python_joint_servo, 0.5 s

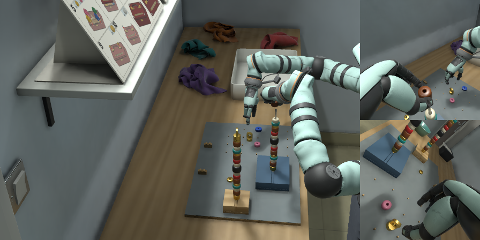R joints 75 66 -34 94 129 -92 -4, 588 -205 111, 0 0 -100, 30 95 0, 28, tips 13 11 104, 13 67 105, 5 36 63. L joints 111 63 -48 113 114 -80 101, 506 5 308, -15 -56 -81, -96 28 -1, 8, tips 13 -26 104, 13 -55 105, 6 -38 53. Torso joints 99. Base. Camera 516 1463 1176, 17 -83 -54, -98 -16 -5
right.servo_j([1.317, 1.159, -0.596, 1.637, 2.255, -1.609, -0.072])
right.gripper.move(0.028)
right.move_thumb(0.013, 0.011, 0.104)
right.move_index(0.013, 0.067, 0.105)
right.move_middle(0.005, 0.036, 0.063)
left.servo_j([1.941, 1.102, -0.844, 1.972, 1.989, -1.403, 1.771])
left.gripper.move(0.008)
left.move_thumb(0.013, -0.026, 0.104)
left.move_index(0.013, -0.055, 0.105)
left.move_middle(0.006, -0.038, 0.053)
torso.move(0.099)
base.move(0.000, 0.000, 0.000)

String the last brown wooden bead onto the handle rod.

right.servo_j([1.317, 1.160, -0.596, 1.638, 2.255, -1.609, -0.071])
right.move_middle(0.005, 0.036, 0.062)
left.servo_j([1.950, 1.098, -0.854, 1.980, 1.991, -1.414, 1.784])
left.gripper.move(0.000)
left.move_thumb(0.014, -0.036, 0.101)
left.move_index(0.014, -0.045, 0.103)
